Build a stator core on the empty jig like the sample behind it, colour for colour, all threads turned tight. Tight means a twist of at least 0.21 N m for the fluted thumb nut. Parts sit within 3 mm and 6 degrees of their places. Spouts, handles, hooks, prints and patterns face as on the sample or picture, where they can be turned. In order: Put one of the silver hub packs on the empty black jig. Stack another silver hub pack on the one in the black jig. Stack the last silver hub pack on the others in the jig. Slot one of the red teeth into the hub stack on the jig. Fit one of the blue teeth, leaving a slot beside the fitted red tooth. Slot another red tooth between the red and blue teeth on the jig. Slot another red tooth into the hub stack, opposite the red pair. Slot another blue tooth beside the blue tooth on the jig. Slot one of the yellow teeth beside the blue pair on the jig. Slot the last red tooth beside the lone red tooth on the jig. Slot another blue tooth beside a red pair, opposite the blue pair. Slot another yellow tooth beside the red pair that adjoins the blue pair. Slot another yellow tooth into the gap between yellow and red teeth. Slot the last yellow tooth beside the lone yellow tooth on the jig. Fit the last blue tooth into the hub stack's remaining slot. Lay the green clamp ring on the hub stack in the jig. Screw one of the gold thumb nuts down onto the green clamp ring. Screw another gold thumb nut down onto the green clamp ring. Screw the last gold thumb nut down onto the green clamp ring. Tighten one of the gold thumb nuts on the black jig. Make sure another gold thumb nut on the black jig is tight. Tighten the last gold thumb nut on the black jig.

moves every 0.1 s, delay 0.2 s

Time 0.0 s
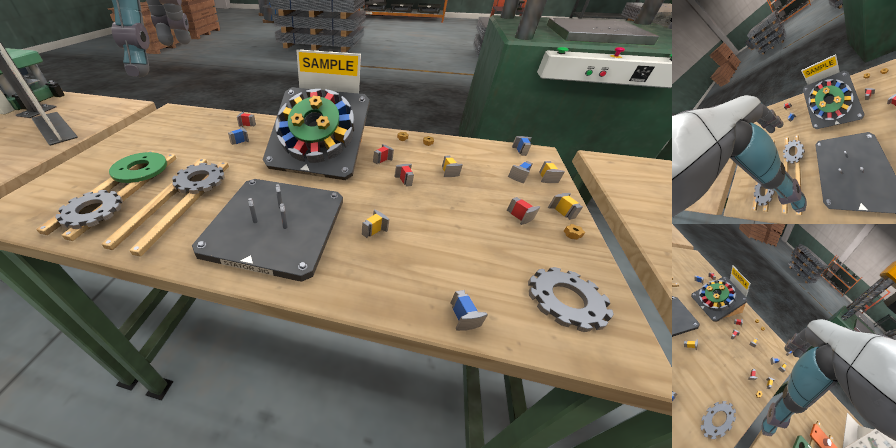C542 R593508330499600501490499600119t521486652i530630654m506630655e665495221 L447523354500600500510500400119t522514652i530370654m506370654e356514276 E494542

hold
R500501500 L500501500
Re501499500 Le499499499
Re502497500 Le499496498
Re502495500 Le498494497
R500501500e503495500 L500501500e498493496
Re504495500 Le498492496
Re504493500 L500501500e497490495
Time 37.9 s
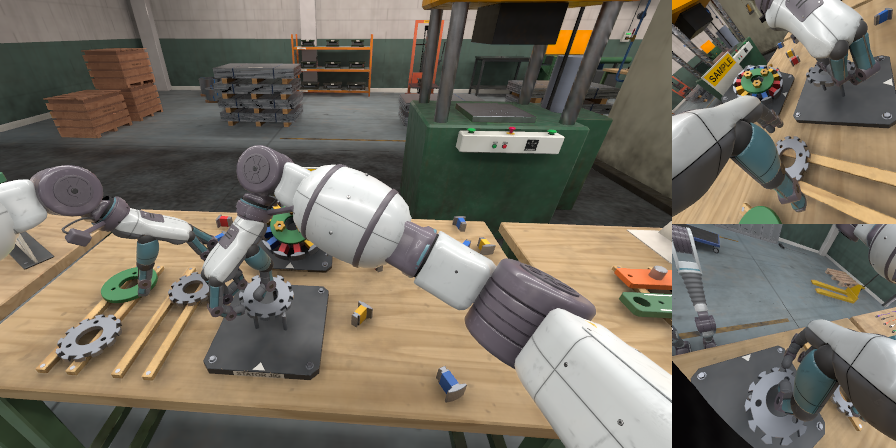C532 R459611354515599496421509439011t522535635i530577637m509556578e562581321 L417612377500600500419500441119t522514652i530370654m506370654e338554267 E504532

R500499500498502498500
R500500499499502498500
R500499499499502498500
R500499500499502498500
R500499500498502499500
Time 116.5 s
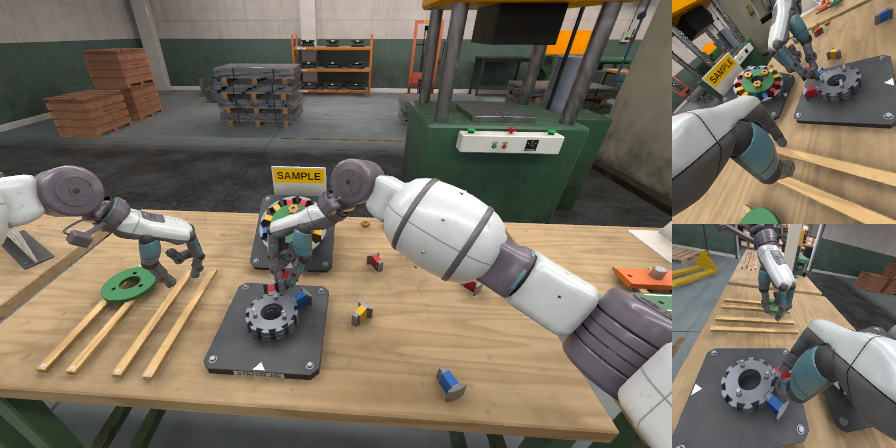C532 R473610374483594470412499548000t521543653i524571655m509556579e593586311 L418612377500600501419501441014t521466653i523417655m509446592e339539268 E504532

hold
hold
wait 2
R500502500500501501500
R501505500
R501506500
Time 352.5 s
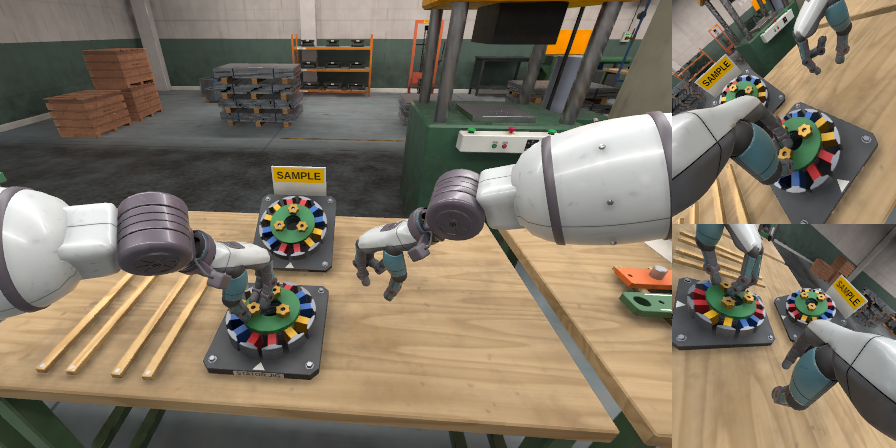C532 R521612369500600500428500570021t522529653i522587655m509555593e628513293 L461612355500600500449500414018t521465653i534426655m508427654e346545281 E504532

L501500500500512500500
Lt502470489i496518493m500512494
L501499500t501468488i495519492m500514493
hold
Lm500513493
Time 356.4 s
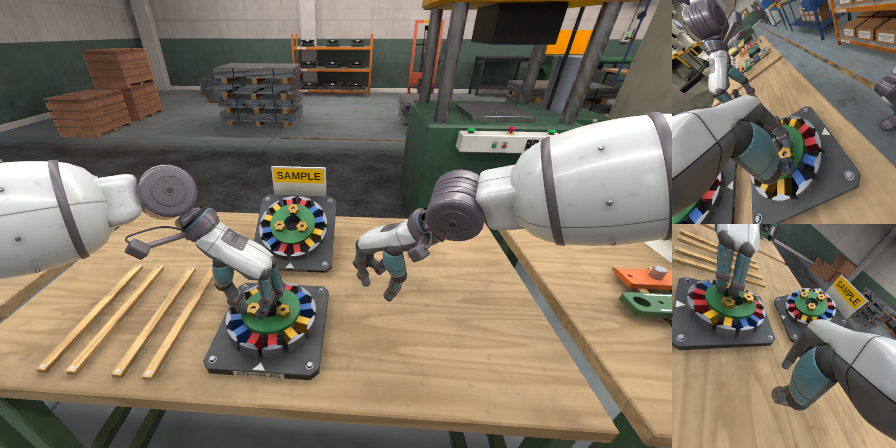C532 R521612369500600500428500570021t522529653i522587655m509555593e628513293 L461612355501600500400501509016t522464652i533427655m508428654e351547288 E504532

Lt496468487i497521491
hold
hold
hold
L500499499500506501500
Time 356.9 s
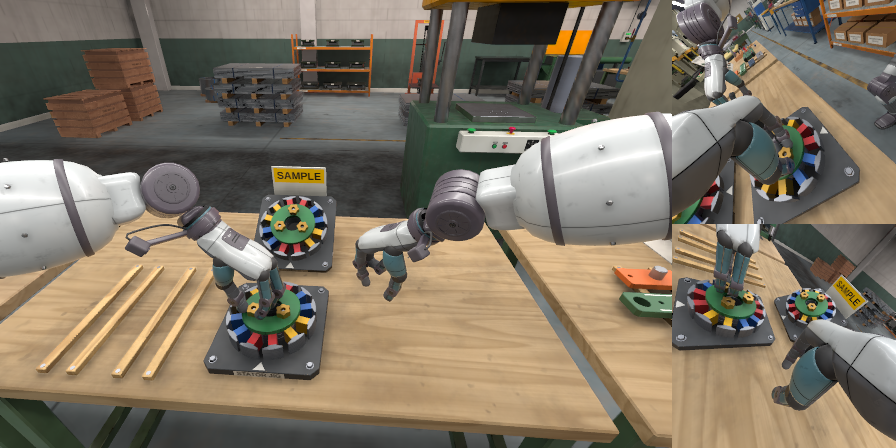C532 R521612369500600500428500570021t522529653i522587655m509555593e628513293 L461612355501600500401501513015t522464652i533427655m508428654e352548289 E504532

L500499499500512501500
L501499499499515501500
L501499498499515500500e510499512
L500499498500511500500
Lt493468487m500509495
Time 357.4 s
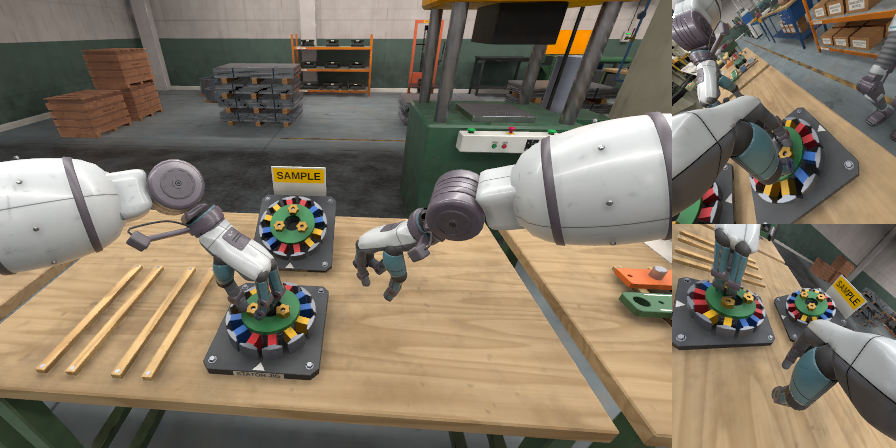C532 R521612369500600500428500570021t522529653i522587655m509555593e628513293 L461612355500600500403500525015t523464652i534427655m508429654e354548291 E504532

hold
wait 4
Lt495483495i498512496m500504498
Lt501500500i500501500m500501500
Lt500501500i500499500m500499500
hold
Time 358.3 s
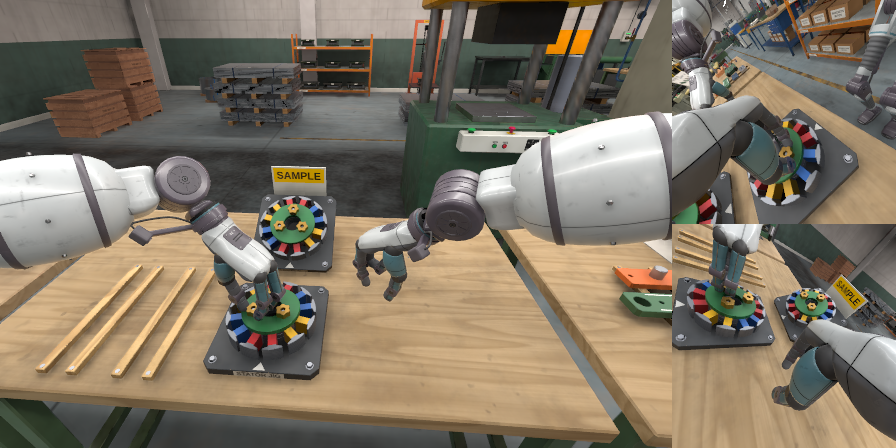C532 R521612369500600500428500570021t522529653i522587655m509555593e628513293 L461612355501600500405501533016t524464652i534426655m508430654e355548293 E504532

Lt499500500i500499500m500498500
Li500499500m500498500
Lt498503499i500495500m500494500
Lt497505499i500492499m501487500
Lt496505500m501486500
Lt498502501i500496500m502487501
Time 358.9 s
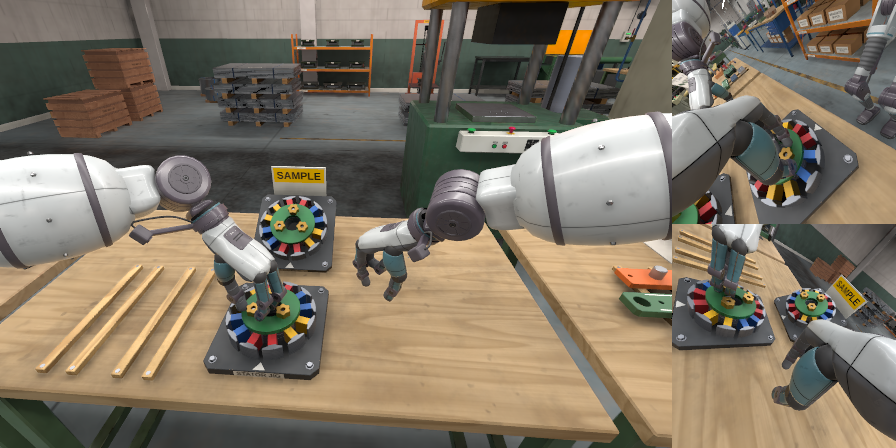C532 R521612369500600500428500570021t522529653i522587655m509555593e628513293 L461612355501600500406501534023t525467653i534423655m508426654e355548293 E504532

Lt499498501m501491501
Lt500496500
L501497499t500497500m501493502
L502490499500499501500
L503487502500488501500m501496502
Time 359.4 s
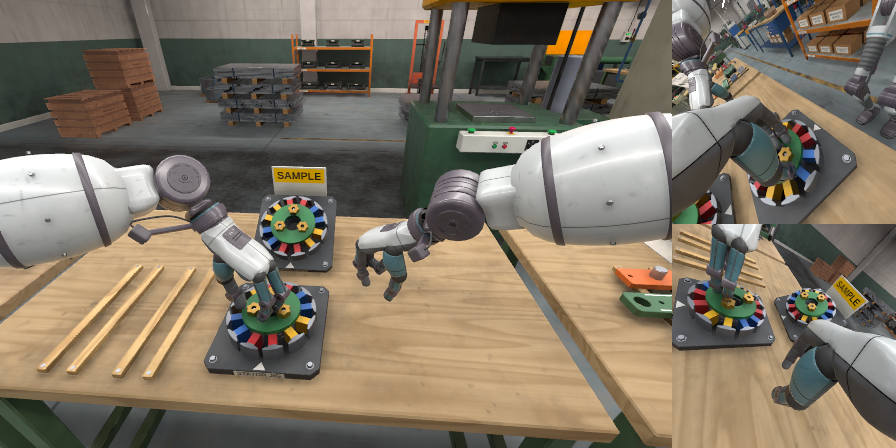C532 R521612369500600500428500570021t522529653i522587655m509555593e628513293 L461612355501600500406501534034t522470653i534416655m509415653e355548293 E504532

L503491506500469501500m500502501
L503496507500458500500m499506500e483490478
L503498506500458499500m499506499e484488479
L504499506500461499500e488488484
L504502505500463500500e490492487
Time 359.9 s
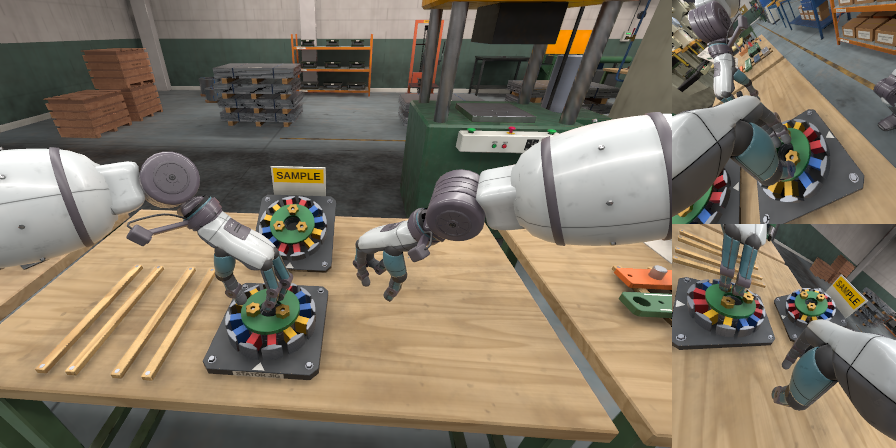C532 R521612369500600500428500570021t522529653i522587655m509555593e628513293 L462608357499600500400499500034t522468653i534416655m510412655e351545288 E504532

L504499507501465500500e495491492
L504500506501466500500e497497496
L503500506501465500500e501502501
L503502505501465500500e503504505
L504498507501464500500e508500511
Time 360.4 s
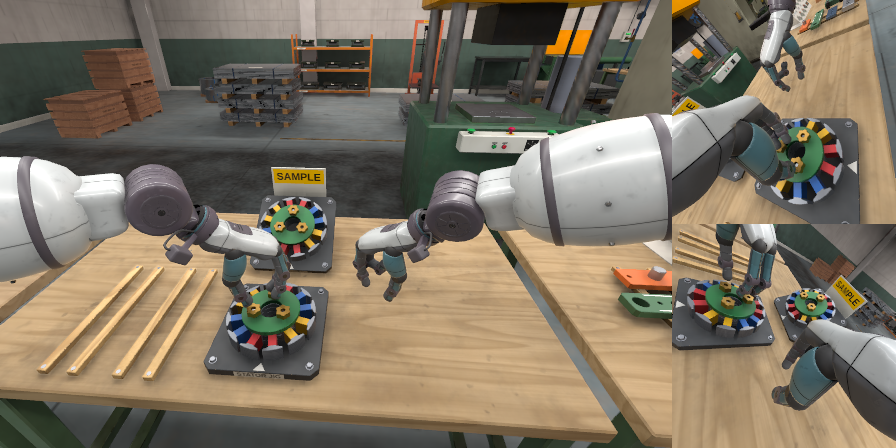C532 R521612370500600500428500570021t522529653i522587655m509555593e628513293 L464608360500600499420499440032t522468653i534416655m509416654e348541284 E504532

L505501506501462501500e513501518
L505498508501458501500e521500526
L505501508501454501500e527500533
L505502508500451501500e536500540
L506500509501451501500e543499543
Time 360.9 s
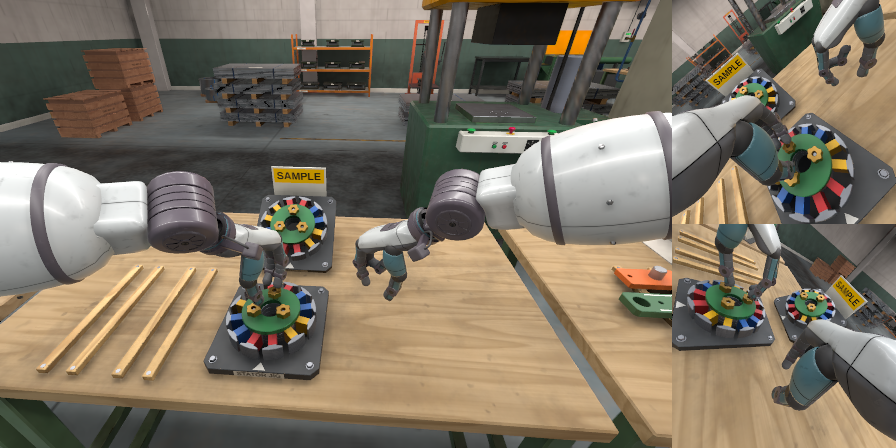C532 R521612370500600500428500570021t522529653i522587655m509555593e628513293 L466607363501600499473499404032t522468653i534416655m509416654e353541290 E504532

L506501509500453502500e545500542
L505506507500464502500e539503533
L503513504500481502500
L500515500
hold
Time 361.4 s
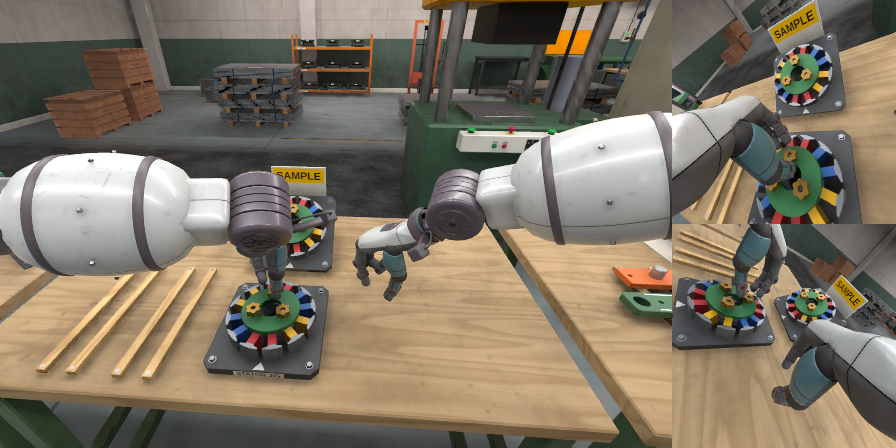C532 R521612369500600500428500570021t522529653i522587655m509555593e627513293 L468608367502600500549499413032t522468653i534416655m509416654e371542308 E504532

hold
hold
hold
L500500501
hold
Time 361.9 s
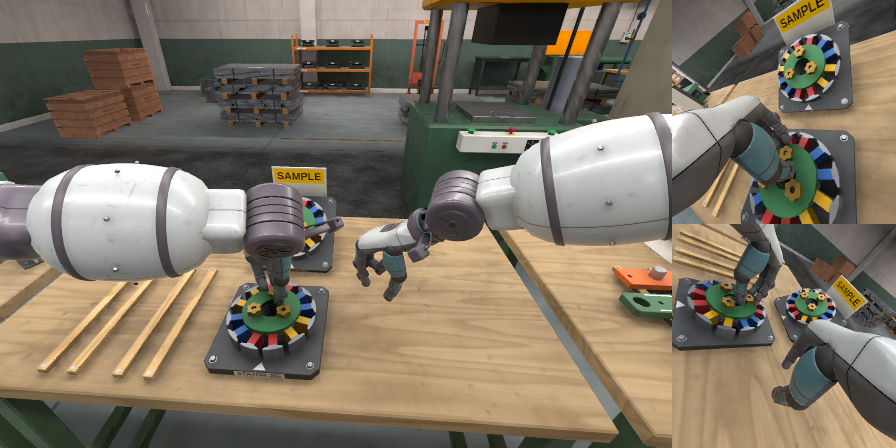C532 R521612370500600500428500570021t522529653i522587655m509555593e628513293 L468612367500600500554499416032t522468653i534416655m509416654e373544310 E504532

hold
hold
hold
L500500500501498500500t500499500i500503500m500502500
L500500501501497500500t500496500i500506500m500505500
hold
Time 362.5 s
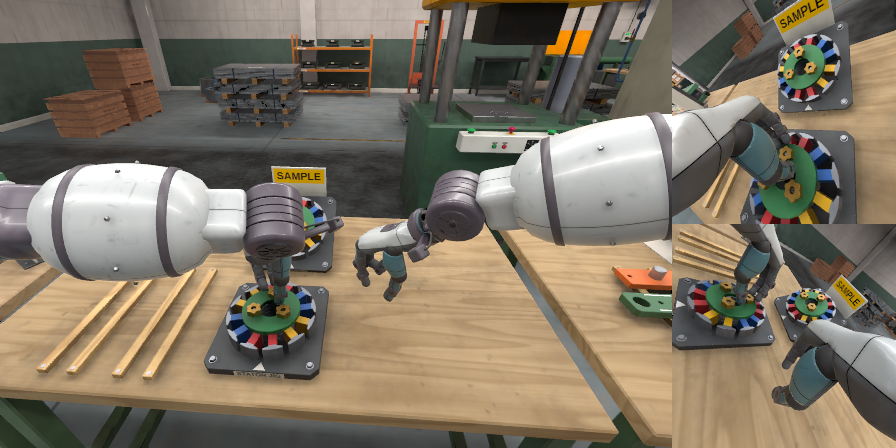C532 R521612369500600500428500570021t522529653i522587655m509555593e628513293 L468612367500600500554500416032t522468653i534416655m509416654e373544310 E504532

Lt500496500i500506500m500505500
Lt500501500i500506500m500505500
L500500500i500506500m500505500
Li500501500m500505500
Lm500505500
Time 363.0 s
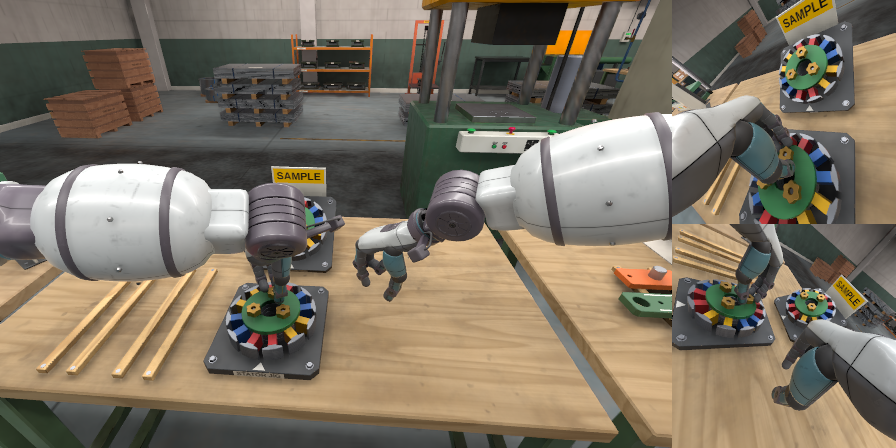C532 R521612369500600500428500570021t522529653i522587655m509555593e628513293 L468612367500600501556500417023t522466653i534424655m509423654e374544311 E504532

Lt500498500i499503499m500501500
Lt501485497i498510497m499505497
Lt502473492i498515495m499510494
Lt504463486i497520492m499516491
Lm499516492
Li496520492m499517492
L500499500500501500500t504468488i496518493m498515493
L500499500500507500500t503475492i496514495m499512495
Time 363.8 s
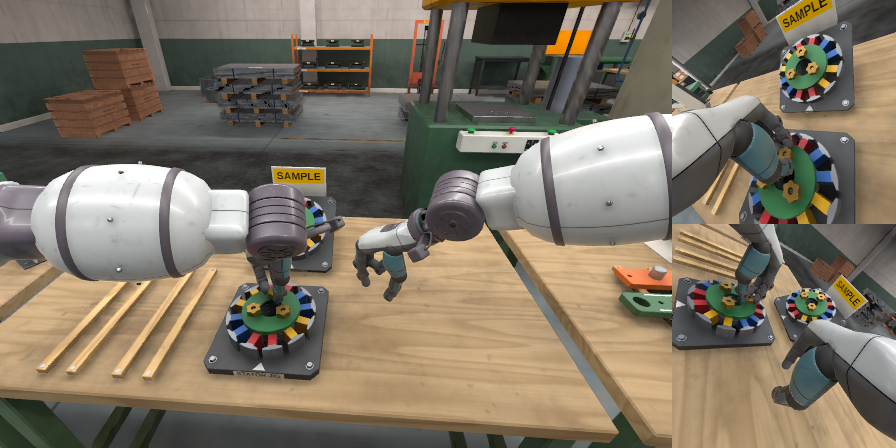C532 R521612369500600500428500570021t522529653i522587655m509555593e628513293 L468612367500600501556500417016t521464653i535428654m509427654e374544311 E504532

L500499501500515500500
L500499500500523500500e482497485
L500500500500528500500t502473491i496515495
L501500500500530500500t501470489i496517493m499513493e476497479
L501499500500530499500t500466487i496519492m499514493
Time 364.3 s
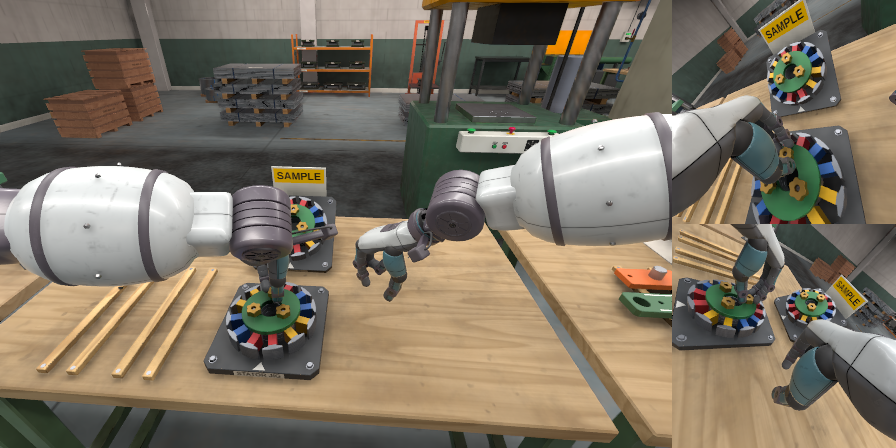C532 R521612369500600500428500570021t522529653i522587655m509555593e628513293 L468612367499600500535501406016t524464653i535427655m509428654e370544307 E504532

L501499500500527499500t499465487i496521492m498515493
L502499500500521499500t498465486e486498486
L502499500501512499500m499513493
hold
Lt495466486
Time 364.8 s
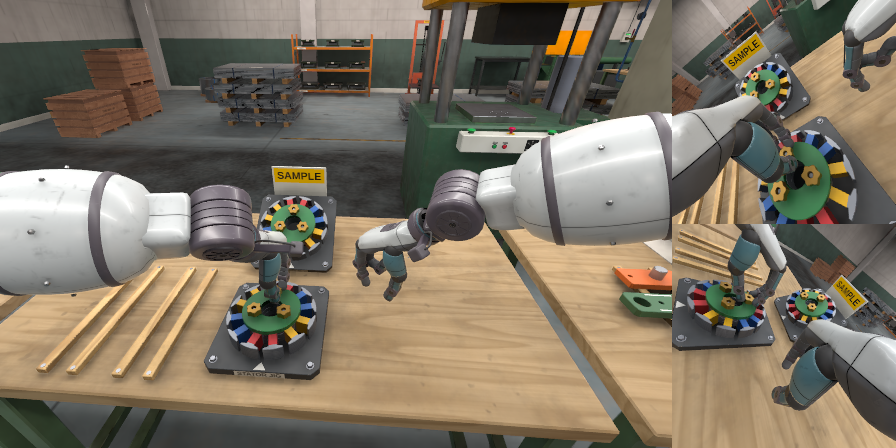C532 R521612369500600500428500570021t522529653i522587655m509555593e628513293 L469612367499600500492500400013t528463653i536427655m507431653e360542298 E504532

hold
Lt493466486i494521491
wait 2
Lt496482495i498511496m500506497
Lt501500500i501500500m500501500
Lt500501500m500499500
Li501500500
Lt499500500i500499500m500499500
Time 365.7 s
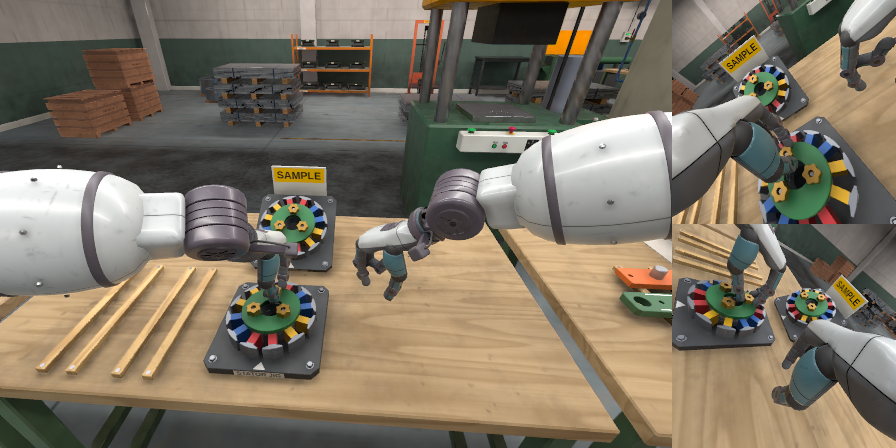C532 R521612369500600500428500570021t522529653i522587655m509555593e628513293 L468611367500600501490501400016t528464653i535425655m507430654e359542297 E504532

Lm500498500
Lt499504499i500495499m500494500
Lt496507499i499490499m501486500
Lt494507500i499492499m502485500
Lt495502501i499496500m502491501
Lt497498501m501499501
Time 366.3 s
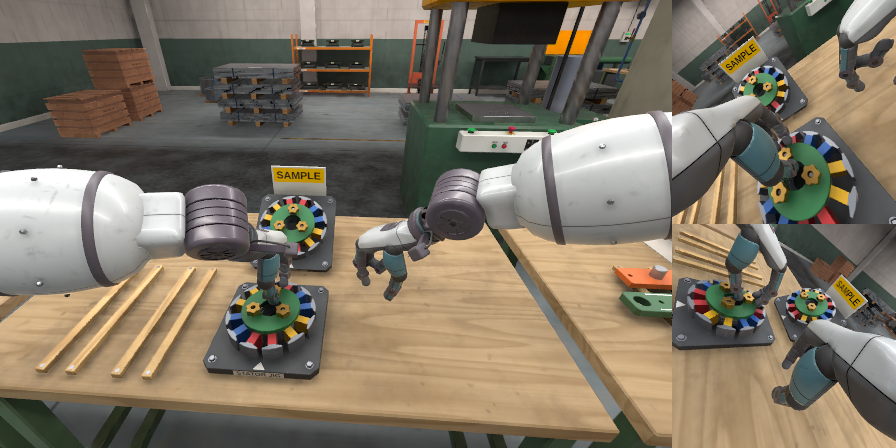C532 R521612369500600500428500570021t522529653i522587655m509555593e628513293 L469611367500600501490501401031t526470652i535418655m507420654e359542297 E504532

Lt499496500
L500496500t499497500
L500489499499499500500
L502486495499491500500
L506490487500477500500
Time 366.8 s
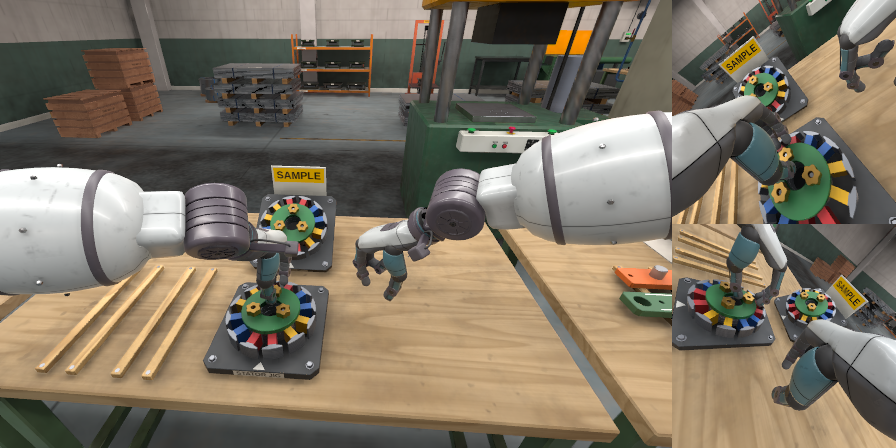C532 R521612369500600500428500570021t522529653i522587655m509555593e628513293 L469610367500600501490501401032t522469653i534416655m509416655e359542297 E504532

L509497481500466501500e528496527
L511500479500462501500e537497533
L511500480500462501500e539499533
L510503479499463501500e542502532
L507505484499471502500e535493525
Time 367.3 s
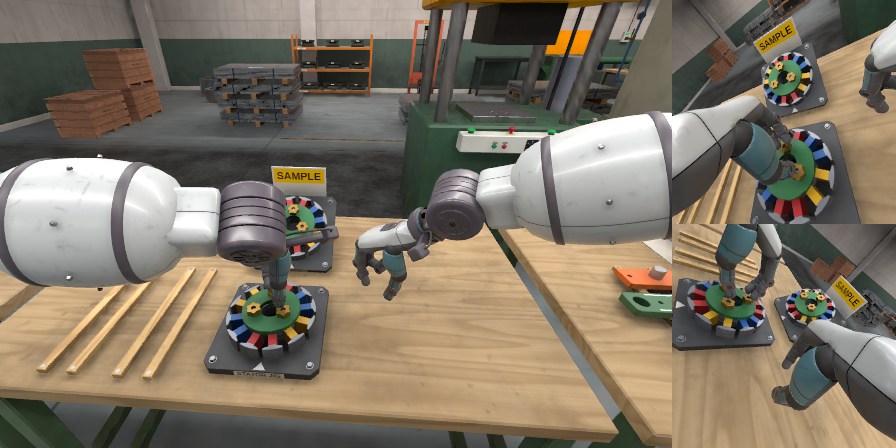C532 R521612369500600500428500570021t522529653i522587655m509555593e628512293 L472607360501600501536501407032t522468653i534416655m509416655e367540305 E504532

L504513491499484502500e524492516
L501513497500494501500e512496507
L500509499
hold
hold
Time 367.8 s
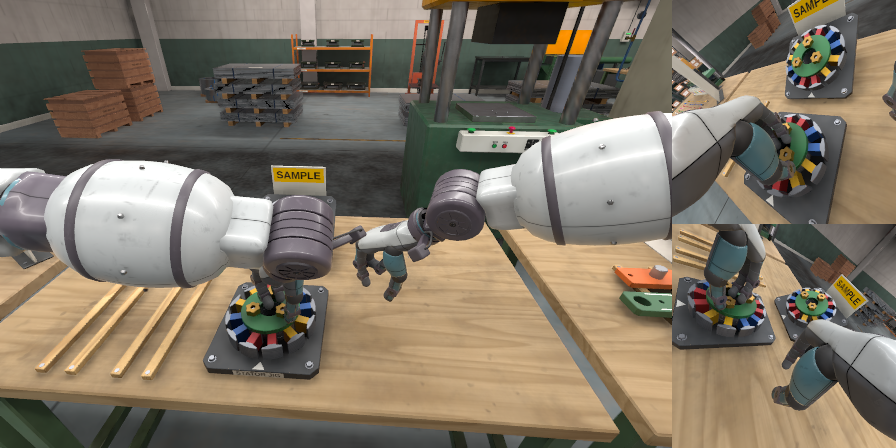C532 R521612369500600500428500570021t522529653i522587655m509555593e628513293 L474611354500600501565501424032t522468653i534416655m509416655e380539315 E504532

hold
L500500500
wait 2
Lt500497500i500504500m501504500
L501501500t500495500i500505500m501505500
L501501500500501500500t500495500i500506500m500505500
Lt500501500i500506500m500505500
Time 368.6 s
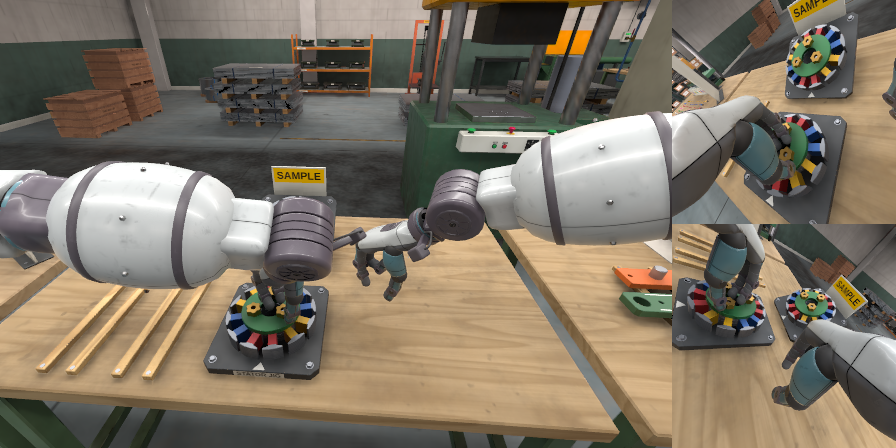C532 R521612369500600500428500570021t522529653i522587655m509555593e628513293 L474612354500600501565500424029t522467653i534418655m509418655e381539315 E504532

Li500506500m500505500
Li500506500m500505500
Li499501500m500506500
Lm500503500
Lt501485496i498508497m499506497
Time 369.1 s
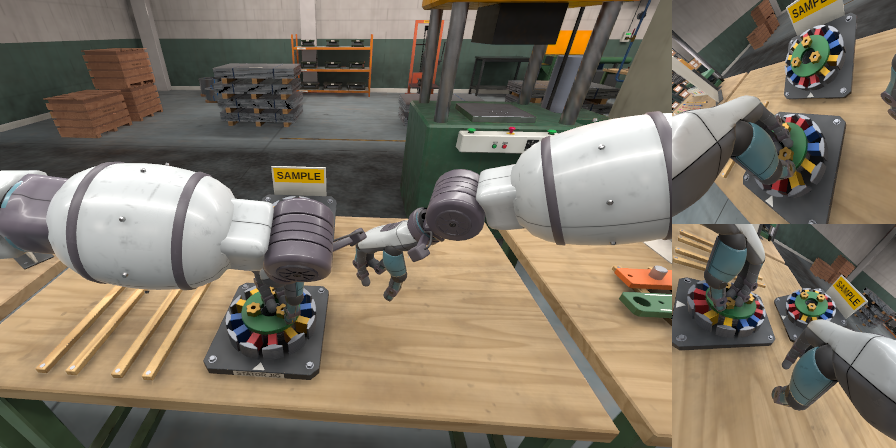C532 R521612369500600500428500570021t522529653i522587655m509555593e628513293 L475612354500600501564501424022t521468654i534426655m509426655e381539315 E504532

Lt503471492i498515495m499511494
Lt504462486i497520492m498516491
Lt503470490i497516494m499513493
Lt502475492i497513495m500511495
hold
hold
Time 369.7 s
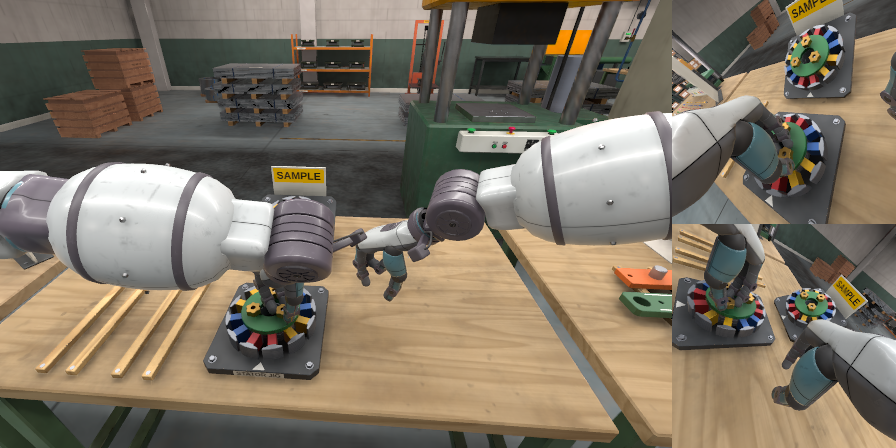C532 R521612369500600500428500570021t522529653i522587655m509555593e628513293 L475612354500600501564501423016t521464653i534427654m508428654e381539315 E504532

hold
L500500500500507500500
L500500500500515500500
L500500500500523500500
L500500500500528500500e474495481
L500500500500531500500t501474491i498515495m499512494
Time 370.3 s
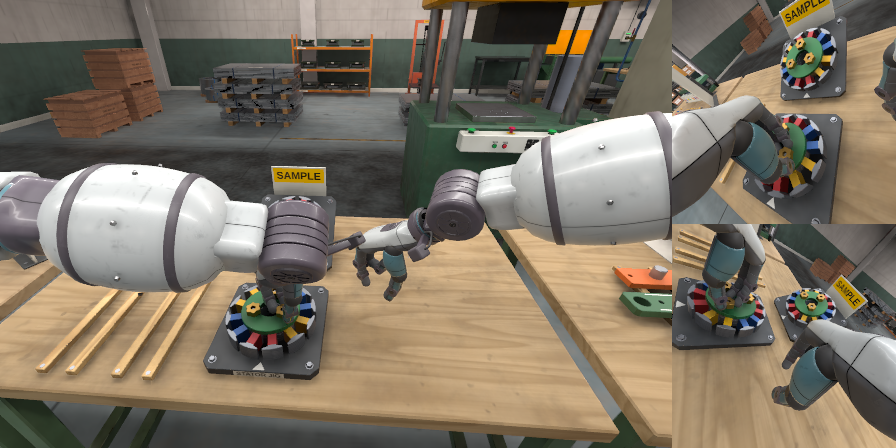C532 R521612369500600500428500570021t522529653i522587655m509555593e628513293 L475612354500600501557501418017t522464653i534427655m509427654e378539313 E504532

L501500500500530499500t500470490i497517494m499513494
L501499500500526499500t499467488i497518493m499514493e475500479
L501499500500521499500t498466486i496519492m499514492
L501499500500513499500t496466487i496520492m499514493
L502499500m499513493
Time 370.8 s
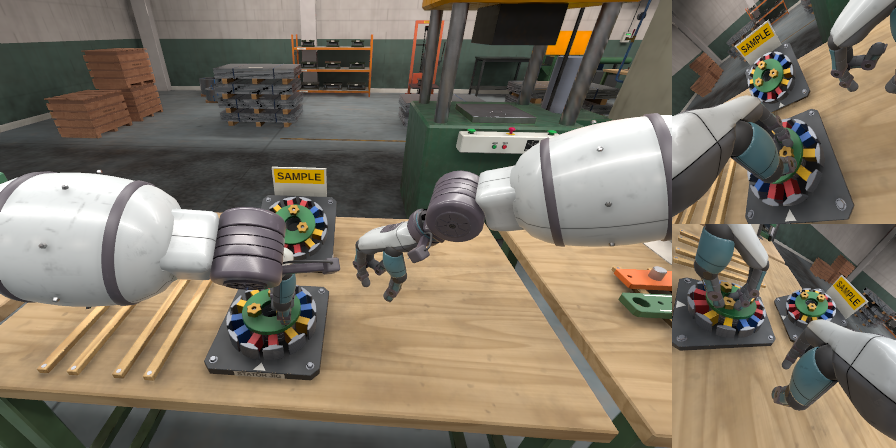C532 R521612370500600500428500570021t522529653i522587655m509555593e628513293 L475612355499600500512500401015t526463653i534426655m509429654e366539304 E504532

hold
Lt494467486
hold
Lt493467487
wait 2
L502499500500507500500t492467487
L502499500500514500500e491497491
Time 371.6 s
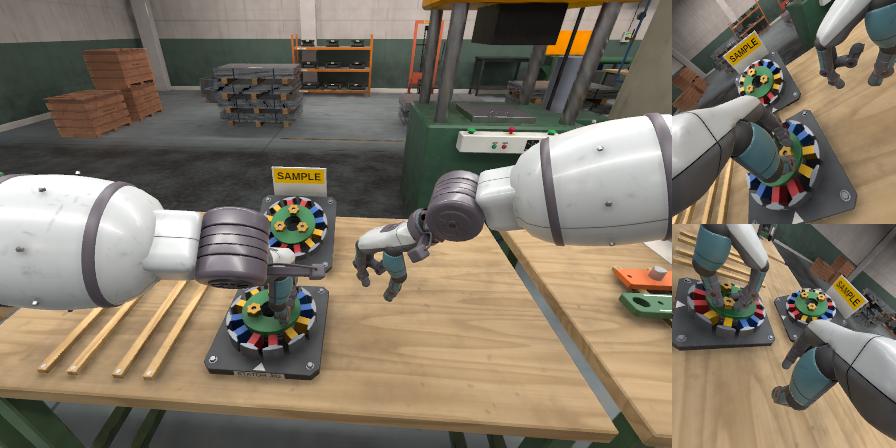C532 R521612370500600500428500570021t522529653i522587655m509555593e628513293 L475612354500600500501500400014t527463653i534426655m508430653e363539301 E504532

L501499500500518500500t491467487
L501499501500517500500
L502499501500512500500t489467487m500512494
hold
hold
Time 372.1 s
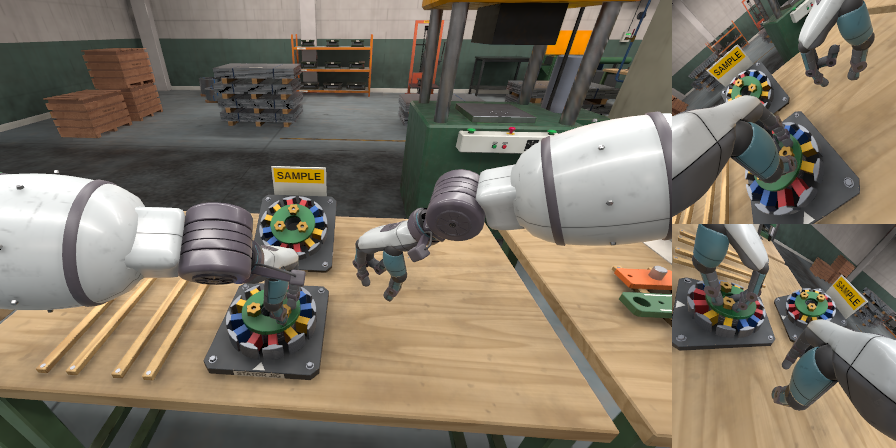C532 R521612369500600500428500570021t522529653i522587655m509555593e628513293 L475612355499600500479500402014t527463653i534426655m507430653e359538297 E504532

L501499500t488467486
hold
hold
Lt486467486m501511494
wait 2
Lt494483495i498510497m500506497
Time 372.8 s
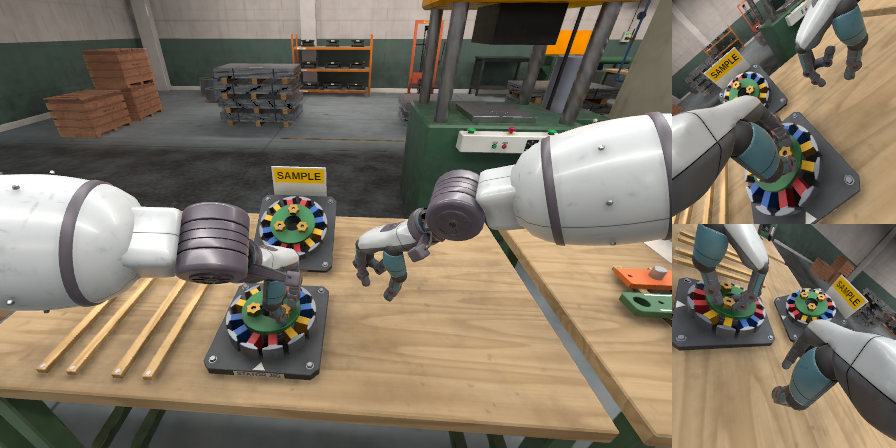C532 R521612369500600500428500570021t522529653i522587655m509555593e628513293 L475612354500600501477500403014t527463653i534426655m508430653e359538296 E504532

Lt501500500i499500500m499500500
Li500499500
Lt499500500m500499500
Lt499500500i500500499
Lt499501500i500499500m500498500
Lt498504500i500495500m500494500
Lt495507499i500490499m501486500
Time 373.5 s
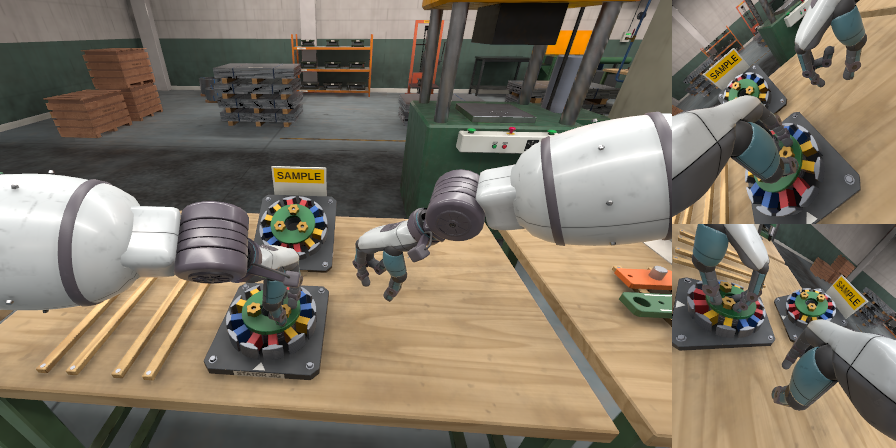C532 R521612369500600500428500570021t522529653i522587655m509555593e628513293 L475612355500600501476500403019t528465653i534424655m507429654e358538296 E504532

Lt495505499i500493499m502486500
Lt496501500i500497500m502492501
Lt498498501m501499501
Lt499497500m500502500
L500497500m500502500
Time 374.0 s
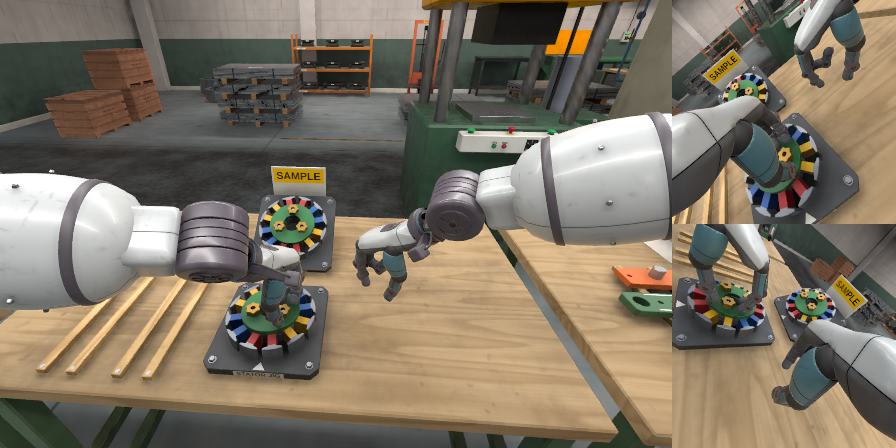C532 R521612369500600500428500570021t522529653i522587655m509555593e628513293 L475612354500600501476500403036t523471653i534415654m509414654e358538296 E504532

L500491500t499498500
L499481496e497489496
L497472488e494484492
L494464477e490482485
L492461467
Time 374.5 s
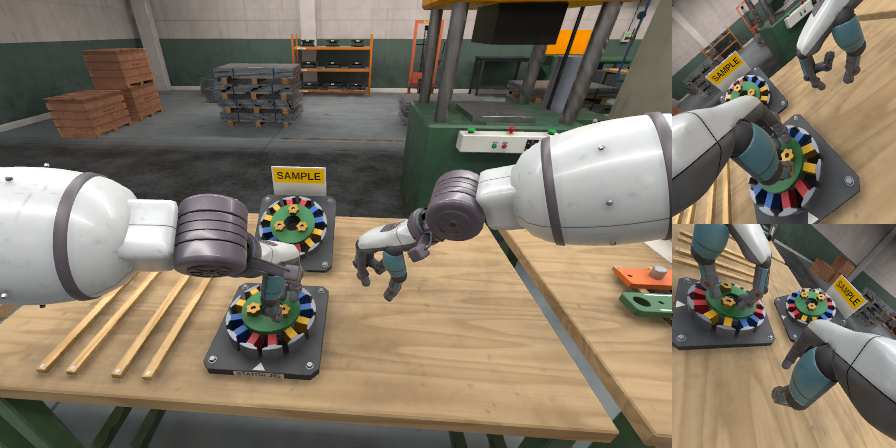C532 R521612369500600500428500570021t522529653i522587655m509555593e628513293 L475608354500600501476500403031t521468653i534416655m509416655e358536296 E504532

L491459463
L491463463
L493469470
L495479479e493490488
L497488489e497490493
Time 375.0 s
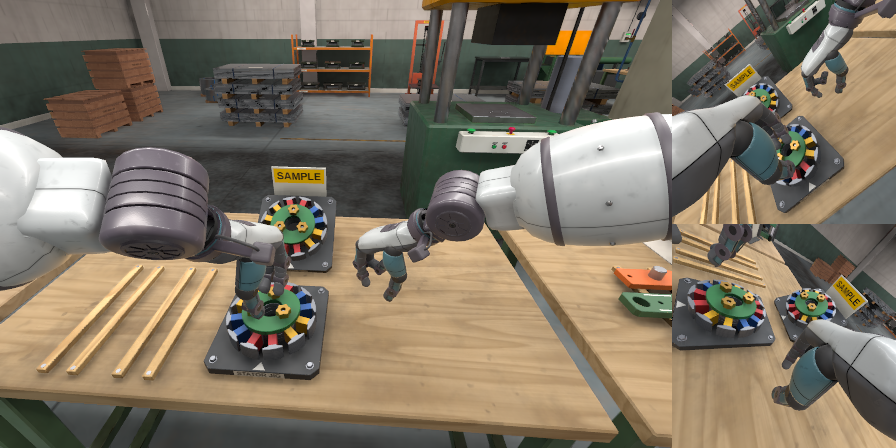C532 R521612370500600500428500570021t522529653i522587655m509555593e628513293 L471589339500600501476501403031t521467653i534416655m509416655e351529287 E504532

L499495495e499494497
Le500499500
hold
hold
hold
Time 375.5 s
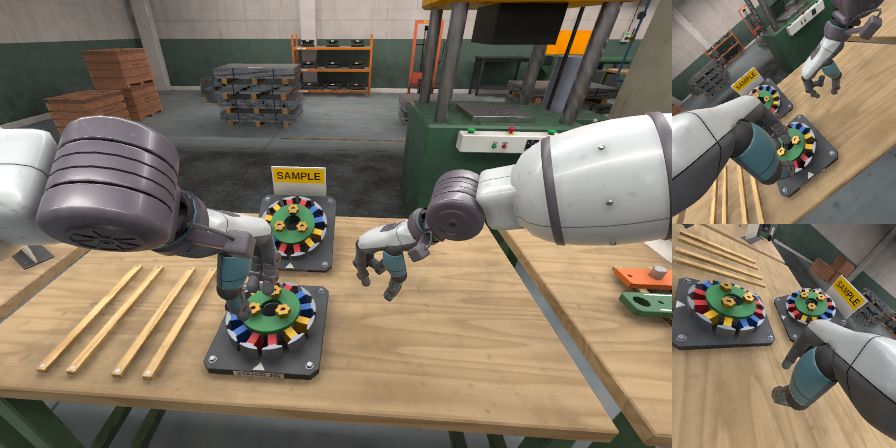C532 R521612369500600500428500570021t522529653i522587655m509555593e628513293 L469583333500600501476501403031t521467653i534416655m509416655e349526283 E504532

hold
hold
hold
hold
hold
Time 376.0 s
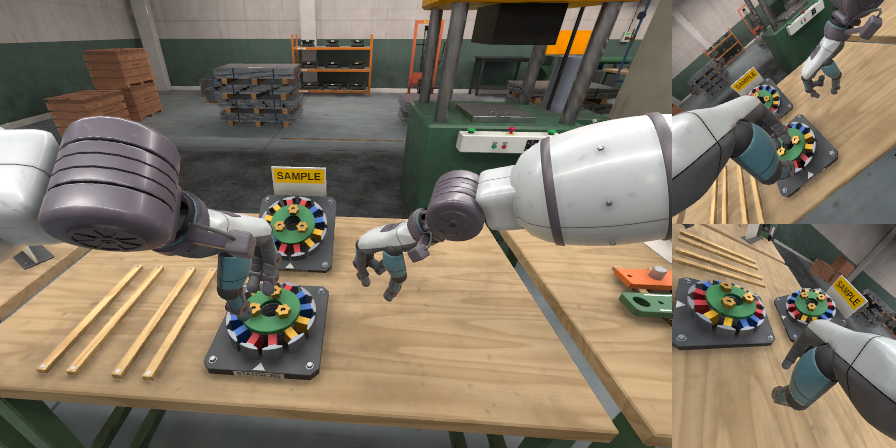C532 R521612369500600500428500570021t522529653i522587655m509555593e628513293 L469583333500600501476500403031t521467653i534416655m509416655e349526283 E504532

hold
hold
hold
hold
hold
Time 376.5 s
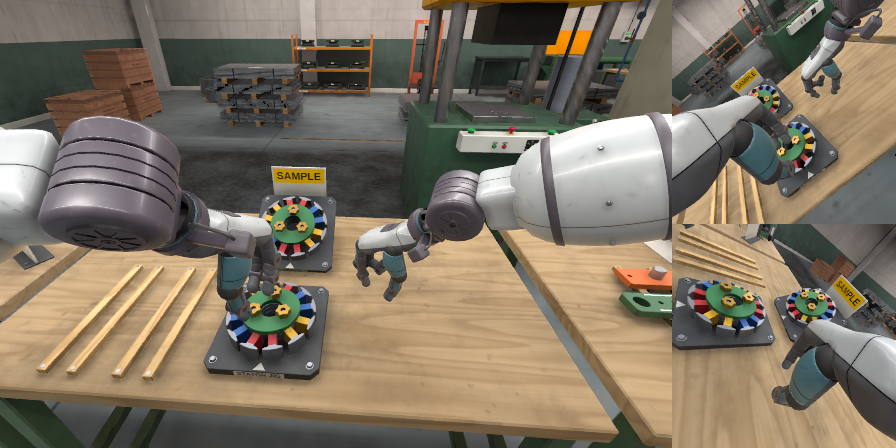C532 R521612369500600500428500570021t522529653i522587655m509555593e628513293 L469583333500600501476500403031t521467653i534416655m509416655e349526283 E504532

done
